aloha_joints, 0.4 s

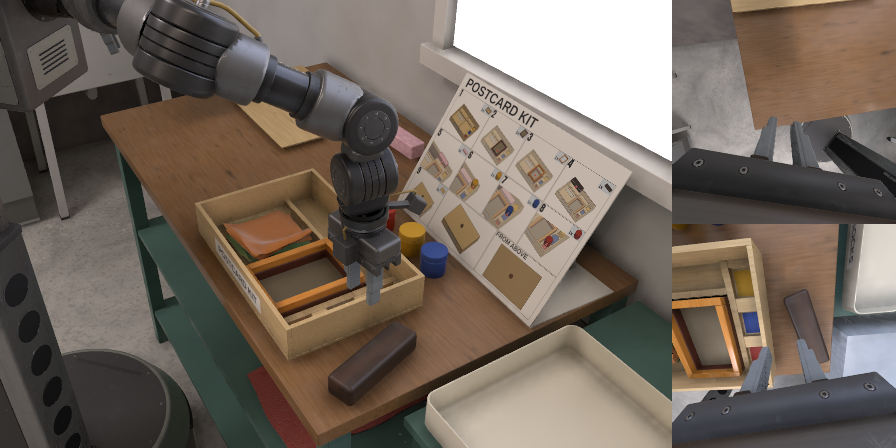R joints 81 136 -115 84 -58 11 -104, -89 -741 132, 4 -1 -100, -58 -81 -2, 36. L joints 97 12 -106 104 -61 -3 117, 498 15 205, 11 -24 -97, -90 -43 0, 20. Torso joints 819. Base. Camera -880 -931 842, 78 23 -59, 28 -96 0
[1.695, 0.203, -1.845, 1.819, -1.066, -0.061, 2.051, 0.18, 1.418, 2.366, -2.011, 1.474, -1.005, 0.184, -1.817, 0.33, 0.819, 0.000, 0.000, 0.000]

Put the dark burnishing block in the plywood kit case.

[1.696, 0.202, -1.845, 1.819, -1.067, -0.061, 2.052, 0.18, 1.425, 2.328, -2.082, 1.371, -0.964, 0.229, -1.941, 0.69, 0.819, 0.000, 0.000, 0.000]
